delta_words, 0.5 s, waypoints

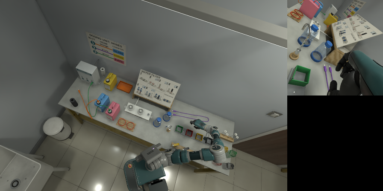R 621 1432 436, -18 95 24, -75 -29 60, 13, tips 17 27 107, 17 67 108, 7 43 74, -10 40 66, -21 39 60. Base. Camera 1631, 8 88 46, 100 -9 0

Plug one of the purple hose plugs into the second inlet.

R left 24 down 34 away 73 tipnear 17 cw 27 tipleft 14t500500500i500500500m500500500r500500500l500500500 B500500500
